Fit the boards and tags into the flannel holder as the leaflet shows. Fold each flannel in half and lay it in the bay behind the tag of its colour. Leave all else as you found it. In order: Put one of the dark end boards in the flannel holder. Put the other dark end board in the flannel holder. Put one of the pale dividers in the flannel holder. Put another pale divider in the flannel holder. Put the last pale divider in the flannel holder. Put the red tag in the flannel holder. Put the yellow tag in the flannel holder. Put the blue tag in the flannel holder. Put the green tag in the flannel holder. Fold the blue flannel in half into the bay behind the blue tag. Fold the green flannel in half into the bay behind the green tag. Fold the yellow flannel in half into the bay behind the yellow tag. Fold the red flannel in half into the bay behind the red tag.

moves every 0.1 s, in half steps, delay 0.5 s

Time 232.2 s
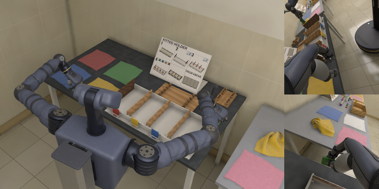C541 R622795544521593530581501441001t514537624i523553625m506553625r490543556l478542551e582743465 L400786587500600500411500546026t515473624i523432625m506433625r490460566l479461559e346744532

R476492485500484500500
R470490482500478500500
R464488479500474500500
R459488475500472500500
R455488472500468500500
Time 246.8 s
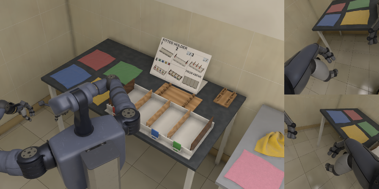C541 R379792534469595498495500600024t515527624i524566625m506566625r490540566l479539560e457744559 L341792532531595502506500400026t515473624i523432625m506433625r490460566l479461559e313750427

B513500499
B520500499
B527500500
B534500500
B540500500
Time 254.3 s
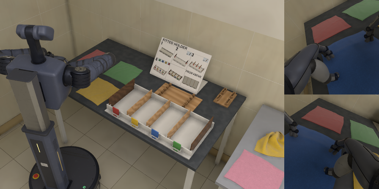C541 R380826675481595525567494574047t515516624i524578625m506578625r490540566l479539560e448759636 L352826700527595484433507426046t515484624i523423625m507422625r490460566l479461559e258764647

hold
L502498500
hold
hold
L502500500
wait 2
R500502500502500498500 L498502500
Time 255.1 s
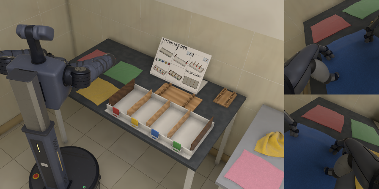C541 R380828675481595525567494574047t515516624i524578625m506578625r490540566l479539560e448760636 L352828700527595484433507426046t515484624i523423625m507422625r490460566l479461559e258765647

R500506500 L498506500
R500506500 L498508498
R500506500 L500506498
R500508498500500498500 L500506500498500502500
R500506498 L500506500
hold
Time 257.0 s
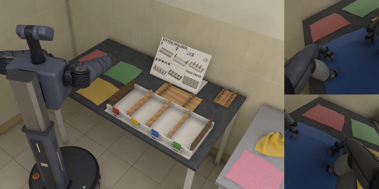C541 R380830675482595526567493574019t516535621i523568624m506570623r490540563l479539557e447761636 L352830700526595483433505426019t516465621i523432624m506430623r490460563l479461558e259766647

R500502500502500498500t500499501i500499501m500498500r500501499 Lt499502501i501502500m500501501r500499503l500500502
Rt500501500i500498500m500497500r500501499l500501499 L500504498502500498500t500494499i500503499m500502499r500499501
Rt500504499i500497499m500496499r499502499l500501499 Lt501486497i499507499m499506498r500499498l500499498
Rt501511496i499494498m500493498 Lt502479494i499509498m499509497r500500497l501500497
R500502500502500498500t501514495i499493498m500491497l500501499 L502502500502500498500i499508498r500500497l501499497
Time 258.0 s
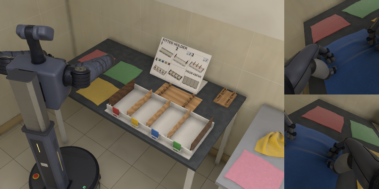C541 R380830675484595528567490574004t516542621i523560623m506562623r490542557l479541552e446761637 L352830700528595485433509426001t517456620i523440624m506438623r490460563l479461557e258766646

R500502500504500499500i499495498 L500502498502500498500i500503500
R500502500502500498500 Lt500495499i499503499m500501500r500500499l500500499
Rt500507498i499495499m500494498 Lt501487496i499506498m500505498r500500497l500500497
L500504498500500500500i499505498l501500497
Ri499494499m499493498 Lt501490496r500500497
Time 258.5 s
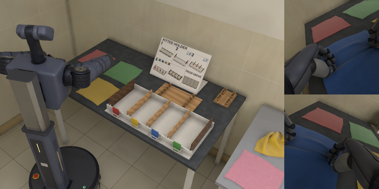C541 R380830675486594531567486573000t517546620i523557623m506559623r490543556l478541551e445761637 L352830700531594488433512427004t515460623i524440625m506443624r490460566l479461559e257767645

Rt500508497 Lt502487494i499507497m499507496r500500497l501499497
Ri499493498m500492497 Lt502487494m499508496r500500497
Rt500509497 Lt500504503i501502501m500502501r500500504l500500504
Rt500509496
Ri499492497m499492496 Lt500502502i500503500m501497501
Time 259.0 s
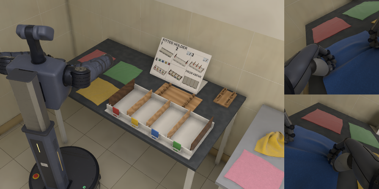C541 R380830675487594532566484573000t517548620i523556624m506558624r490543556l478541551e444761637 L352830700531594489433514427000t515453622i523445624m506445624r490460564l479461557e257767645

Rt500509496 Lt500498501i499505500l500500501
Li499505500
L500502500t500498500i499506499
Lt500493498m500501500
Lt501485495i497509497m500505499r500500497l500500498
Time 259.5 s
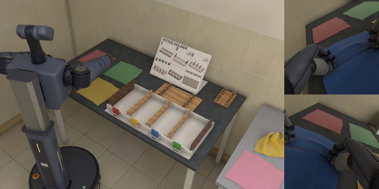C541 R380830675487594532566484573000t517548621i523556624m507557624r490543556l478541551e444761637 L352830700532594489433514427000t515456624i524446625m506446625r490460566l479461559e257767645

Lt502478491i496512495m499508497
R500500500 L500496500t503478490i496513494m499508496r500500497l501500497
R500498498 L500488500m499508496r500500497
R500496500 L500486500l501499497
R500494500 L500486500498500502500t503482492i496511495l500500498
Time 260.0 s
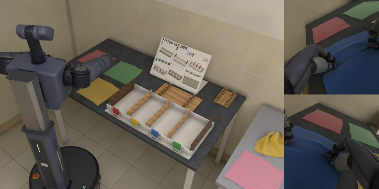C541 R380830675487594532566484573000t517548621i523555624m506557624r490543556l478541551e444761637 L352830700531594489433513427000t515453625i525448626m506444624r490460566l479461560e256767645

R500494500 L498490498496500503500t502496498i499501499m501498499l501500500
R502494500t501510496m500495498 L499494496496500503500t500524503i501481502m501483502r500500502l500500502
R502492500 L497496496496500503500t501540501i500469500m501471501r499500504l500500503
R500492500 L497496496496500503500t500540501i500471499m500476501r499500504l500500504
R500494500m500495498 L499498496496500503500t500525498i499482498m500484499l500500502
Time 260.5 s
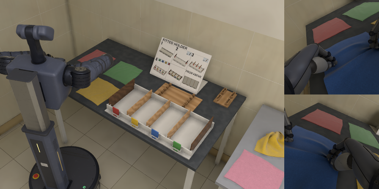C541 R380829674487594532566485573000t516548621i523555624m506554623r490543556l478541551e444761637 L352828700531594488433513427000t515449623i524448626m505445624r491460561l479460555e256766645

R500494500t502510495i498492497 L499498496496500503500r500500502l500500501
hold
Rm499495498
hold
Ri499492497
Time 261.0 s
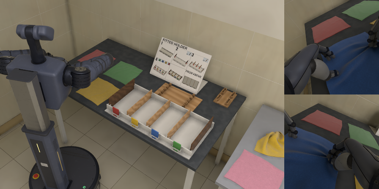C541 R380827674487594532566485573000t516549621i523555624m506553623r490543556l478541551e445760638 L351826698528595484433507426055t515488625i524417626m506417626r490460565l479461559e256764646

Rm500496498l500501500
hold
Rt499493504i500497501m501500503r500497510l501497508
hold
Rt499495503i500495500m500499501
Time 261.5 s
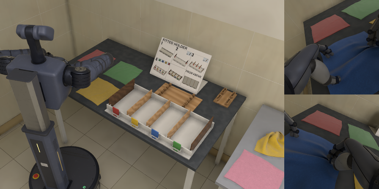C541 R380827674487594532566485573000t515549620i523555625m506551623r490543556l478541551e445759638 L351826698527595483433505426066t515494624i524413625m506413625r490460566l479461559e256764646

Rt499503499i499494498m500497498r500500501l500500501
Rt500512495i497490496m499493496r500500497l500501498
Rt501518492i496488495m499491495l501500497
Rr500500497l501501497
Rr500500497l501501498
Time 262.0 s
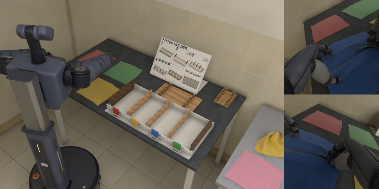C541 R380827674487594532566485573000t516546623i524554626m506551625r490540565l479539558e445759638 L351826698527595483433506426066t515494624i524413625m506413625r490460566l479461559e256764646

Rt502513494i498489495m500494496r500500497l500500498 L500504500
Rt500504498i499494498m500498499r500500497l500500498 L500508500
Rt499497500i500498499m500501501r500501497l500500498 L498510500
Rm500501501l500501498 L498510500
Rt499498500r500502499l500501500 L498510500
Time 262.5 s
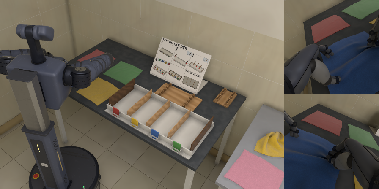C541 R380827674487594532566485573000t516549622i523553626m505548624r490540562l479539556e445759638 L351826698527595483433506426066t515494624i524413625m506413625r490460566l479461559e256764646

Rm500501500r500501501 L500510498502500500500
Rl500500502 L500510498
L500510500
Rr500500501
Lt500500501
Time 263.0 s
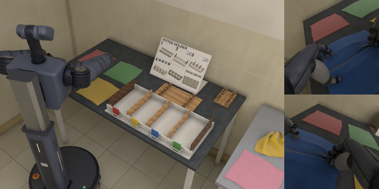C541 R380827674487594532566485573000t516546622i524553626m505549625r490541558l479540553e445759638 L350829698527595483433506426066t515494624i524413625m506413625r490460566l479461559e256765646

hold
hold
L498510498t499497500i500502500m500502500
Lt500493500i500504500m500504500r500500499
Lt500484499i499508500m500507499r500500497l500500498
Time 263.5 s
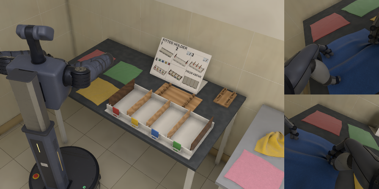C541 R380827674487594532566484573000t516546622i524553626m505550625r490541560l478540555e445759638 L351830698526595484433506426067t515494624i524413625m506413625r490460566l479461559e257766646

Rt499499500 L500510498502500498500t501476498i499511500m500511499
Lt501476497i499510499m500510498r500500497l501500497
Lt501475497i500509499m500509499r500500497
Rt500507498i499494498m500497499 L504508502502500496500t500479496i500508499m500508499r500500497l501499498
Rt501514494i498490496m500494496r500500499l501500499 Lt499488498r500500497l500500498
Rt502516493i497489496m500493496r500501498l500501498 Lt498496500i500504500m500505501r500500497l500500498
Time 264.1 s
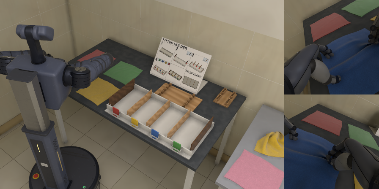C541 R380827674487594532566484573000t516546622i524553626m505550625r490541560l478540555e445759638 L350830698526595483433505426060t516492624i524417625m506417625r490460565l479461559e257766646

Rm500493496r500501497l500501498 Lt499502501l500500498
Rt501514494l500501498 Lt499505501i500499500m500501501r500499500l500500501
Rt501510496i497492497m500495498r499501497l500501498 L500504498500500500500t499507502i501497501m500499501r500500502l500500503
Rt500502499i498497499m501500500l500501498 L500506498500500498500t498509502i501496501m500498501r500499505l500501503
Rt499497501i499499500m501502501 L499506496t499505502m500498501r500500506l500501505
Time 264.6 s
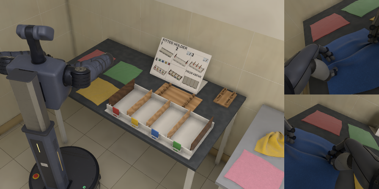C541 R380827674487594532566485573000t516548622i525552625m505548624r490541560l479540554e445759638 L351830698528595485433508426020t517466622i523432624m506430623r490460560l479460554e256766645

Rr500500501l501499501 L499506496500500500500t499499500i500502499m500501500r500500504l501500503
Rt499498500r500499503l501498503 L499506496502500500500t500494499i499506499m500504499r500500499l501499500
Rt499498500r500499504 Lt500487496i499509498m500508498r500500497l501500497
Rm499501501l501499502 L498506498500500498500t501485495i499508498m500509497l501500497
L500504500502500498500t501487496i499507499m499508498r500500497l500500498
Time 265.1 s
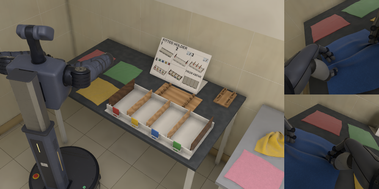C541 R380827674487594532566485573000t516548622i525553626m505549624r490543556l478542551e445759638 L351830699529595486433509426024t516470623i524430625m506431624r490460563l478461556e256766645

Rl500500501 L500504498502500498500m499507498r500500497l500500498
Ri500499499r500500501l500500501 L498504498502500498500t500493498i500504499m499507498l500500498
L496504498502500498500t500492498i500505499m500508498r500500497l500499498
L498504498502500496500t500492497l500499498
L498504498502500496500t500492497i499506499m500508498r500499498l500499498
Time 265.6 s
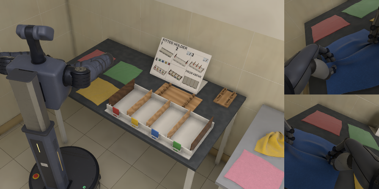C541 R380827674487594532566485573000t516546622i525553626m505549625r490542559l478540554e445759638 L350830698530595487433511426007t517459620i523439623m507435624r490460563l479461556e255766644

Lt500491497m500508498l500499498
Li499507498r499499499
Lt500489496m500507498r499499499l500499499
Ri499498500
Li499508498m500507498r500499499
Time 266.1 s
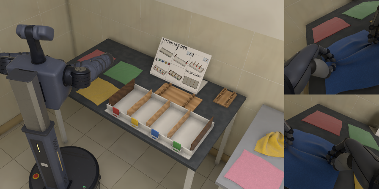C541 R380827674487594532566485573000t516546622i525553626m504549625r490542560l478540555e445759638 L350830698533594490434516427002t517457621i523441624m506438624r491460558l479460553e254767643

Lr500498499
Ri499498499 Lt500488495i499508497m499508497
Li499508497
hold
hold
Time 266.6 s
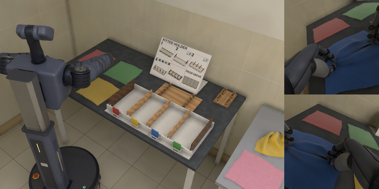C541 R380827674487594532566485573000t516546622i525553626m504549625r490542560l478540555e445759638 L350830698533594491434516427000t518456621i523441624m506441624r490459557l478458551e254767643

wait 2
R500494500 L500498498
R500490500 L500488498
R500488500 L500482500
R500486500 L500478500
R500486500 L500478500t500487495i499509497
R502486500 L500476502
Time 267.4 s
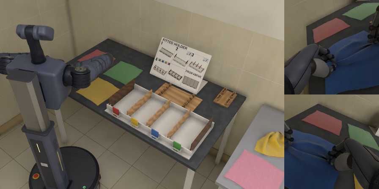C541 R380827674487594532566485573000t516546622i525553626m504549625r490542560l478540555e445759638 L351830698533594491434516427000t518457621i523442625m505442624r490457556l478458551e254767643

R502486500 L500476500
R500482500498498502500 L500476500m500506498
R500476500 L500474500498498502500
R500472500496498503500 L500470500496498503500
R500468500496498503500 L502464500495498505500t499487495m500506497
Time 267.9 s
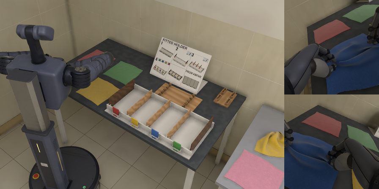C541 R380823674487594532566485573000t516546622i525553626m504549625r490542560l478540555e446757638 L350825698533594490434516427000t518456622i523441625m505443623r490457556l478458551e253765643

R502464500496498503500e512466501 L502462500495498505500
R502462500495498505500e508452503 L502460500496498503500m500507497
R500462500495498505500e510454501 L500460500494498503500t500486494i498510496
R500462500494498503500e514468498 L500460500493498505500
R502462502494496503500 L502462500495498505500
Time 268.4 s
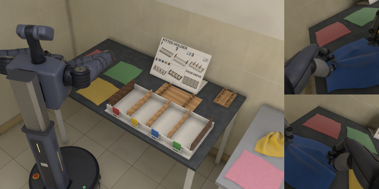C541 R380817674485594529566488574000t516546622i525553626m504549625r490542560l478540555e448753638 L350817698531594489434513426000t518456622i524441625m505444624r490457556l478458551e252762644

R502462502496496503500 L502462502496498503500
R500464500496498503500 L502462502496498503500e503478508
R500468500496498503500 L502466500496498503500
R500472500498498504500 L500472500496498503500
R500480500498500504500 L500478500496498503500
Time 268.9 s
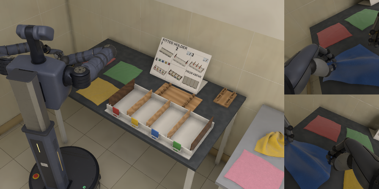C541 R380807674481595525565493576000t516546622i525553626m504549625r490542560l478540555e450744638 L350808698528595485435507424000t518456622i524441625m506444624r490457556l478458551e253758645

R500484502498500502500 L502484500
L500492500
hold
L500500500
hold
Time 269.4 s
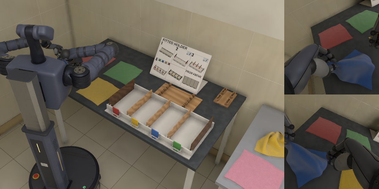C541 R380797674476595520563499578000t516546622i525553626m504549625r490542560l478540555e454738636 L350797698525595481437501422000t518456622i523441625m506444624r490457556l478458551e254753648

hold
hold
hold
hold
hold
R500504500m500501500 L498504502
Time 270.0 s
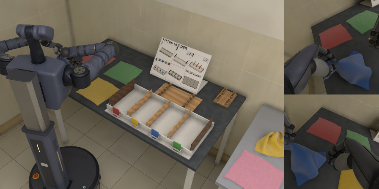C541 R380796675476595519563500578000t516546622i525553626m504549625r490542560l478540555e454737636 L351796698524595481437500422000t518456622i523441625m506444624r490457556l478458551e254753648

R498508502t499489502i501507501m500509502r500499501l501500501 L494508503
R494512503t499468504i502526503m501530504r500500502l501499502 L491512505
R493514505502500498500t499455502i501538501m500541502r500501503l500499504 L489514507
R493516505t500463499i500532499m501530499r500500503l500499504 L489516509
R494516503i498519497m501519497r500500502l500500502 L491516509
R494516503 L491516507
R494516503502500500500t500498500r500499501 L489514507
R494516503502500498500 L491514507
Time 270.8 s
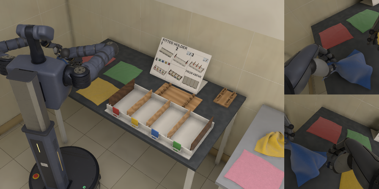C541 R379799675477595520563499578045t515517626i526577629m505577629r490542563l479539557e453739637 L349799699524595481437500422000t518456622i523441625m506444624r490457556l478458551e254753647

R494516503t500501501i499500500r500499501 L493514505
R493516505 L493514505
R495516505t500501500 L493514505
R496516503502500498500 L494514503
R494516503 L494514503
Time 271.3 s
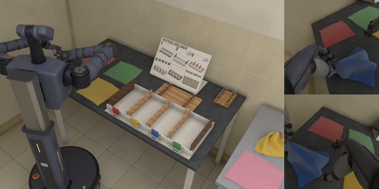C541 R377803677477595521563498578085t515497624i524596626m506596626r490541565l478539559e450741638 L346803702524595481437500422000t518456622i523441625m506444624r490457556l478458551e253755646

R492516503 L494514503
R493516505 L496516503
R496514503502500500500 L495516505
R496512503 L496514503
R496512503 L496510503
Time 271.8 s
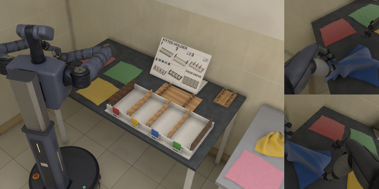C541 R376808678478595522563496578083t515498624i524596626m506596626r490540566l478539559e448744639 L344807703524595481437500422000t518456622i523441625m506444624r490457556l478458551e253756646

R496508501500500498500 L496508503
hold
R500500500
hold
hold
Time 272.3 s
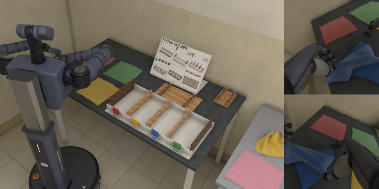C541 R374811679478595523563496578083t515498624i524596626m506596626r490540566l478539559e446746640 L343811704524595480437500422000t518456622i523441625m506444624r490457556l478458551e253758646

R492504497498500498500t500504500i500498499m500497499
R483508494495498493500t500512500i500490499m500489499
R475512493491496491500t500512500i500489500m500488500
R473512491491496489500t500511500i500487500m500488500
R473512491491496489500t500511500i500487500m500488500
R473514491489496491500t500502500i500499500m500499500
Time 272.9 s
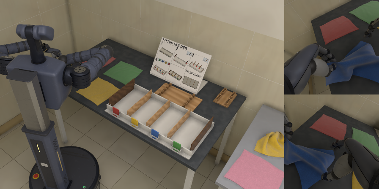C541 R373813679480595522563495578082t515499624i524595626m506595626r490540566l478539559e444747640 L343812704524595481437500422000t518456622i523441625m506444624r490457556l478458551e253758645

R473514489489498491500t501509499i500497500m500496499r500500499l501500499
R473512491491498489500t500503500i500497500m501497500r500500501l501500500
R473512491491496489500t500503500r500500501e466522502
R473512491491496489500t500506500i500496500m500497500r500500499e470538498
R477514491491496491500t500499500i500499500m499500500r500499500e468542496
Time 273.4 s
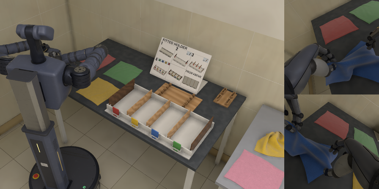C541 R366816676488598513559496580048t515515624i524578625m506578625r490540566l478539559e434748643 L343812704524595481437500422000t518456622i523441625m506444624r490457556l478458551e253758645

R479516493493498491500t500499500m499500500r500500501e472538495 L500500500
R484518496497498494500m500500501r500500501e481534494
R490518499498498498500m501500500e491530493
R498520502e497524494
R498522500e499526492
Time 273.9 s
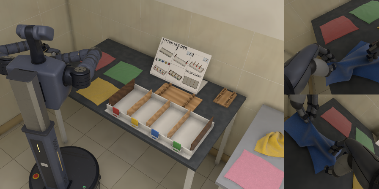C541 R359820673498600504556498582038t515522624i523574625m506575625r490540565l479539559e424755643 L343812704524595481437500422000t518456622i523441625m506444624r490457556l478458551e253758645

R498520502e499526492
R498518502e499526492
Re499514496
hold
R502500500
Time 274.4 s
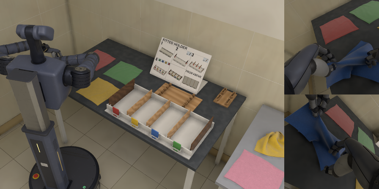C541 R357825673501600502556498583040t515519624i524574625m507575625r490540566l479539559e421763641 L343812704524595481437500422000t518456622i523441625m506444624r490457556l478458551e253758645

hold
hold
hold
R500504500
R500508500e501518494
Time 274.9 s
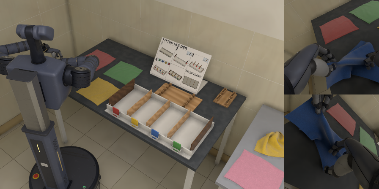C541 R357828673501600502556498583040t515519624i524574625m507575625r490540566l479539559e421766640 L343812704524595481437500422000t518456622i523441625m506444624r490457556l478458551e253758645

R500510500e501526490
R502510500e501520492
R500510500e499512496
R500510500
hold
hold
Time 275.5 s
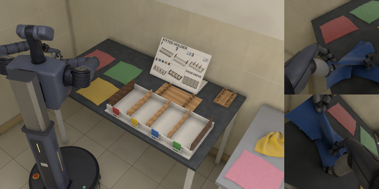C541 R357829673501600502556498583040t515519624i524574625m507575625r490540566l479539559e421769639 L343812704524595481437500422000t518456622i523441625m506444624r490457556l478458551e253758645

hold
R500508498t500503500i500498500m500499500
R499508496t501512498i500494499m499495499r500500498l500500499
R497508494t501520496i499490498m499491498r500500497l500500497
Rt502522495i499490498m499490497r500500497
R500506498t502518496i499491499m500491498r500500497l501500497
R499504496500500498500t501510497i500492499m500493499r500500497
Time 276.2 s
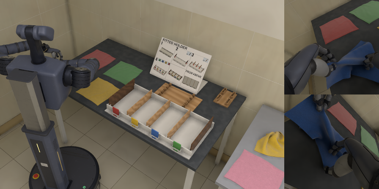C541 R357830673501600502556498583040t515519624i523574625m507575625r490540566l479539559e421771639 L343812704524595481437500422000t518456622i523441625m506444624r490457556l478458551e253758645

R497504492t500505499i500491499m500495500r500500497l501501498
R495504489500500500500t500504499i499490498m500495500r500500497l500500498
R493504489500500500500t500504499i499490498m500496499l500500498
Rt500505499i499491498m500495499r500501497l500500498
R495504493t500506499i499491498m500495499l500501498
